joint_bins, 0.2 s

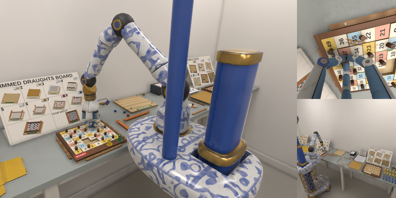R joints -17 41 6 107 -7 32 -108, 474 165 32, -1 -1 -100, -72 70 0, 7, tips 0 -11 145, 9 5 146, -11 6 146. Torso joints 552. Base. Camera -388 562 542, 68 -64 -36, -67 -74 3

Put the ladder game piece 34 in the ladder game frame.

128 128 128 128 128 128 128 15 128 122 130 135 133 131 121 132 131 128 128 128 128
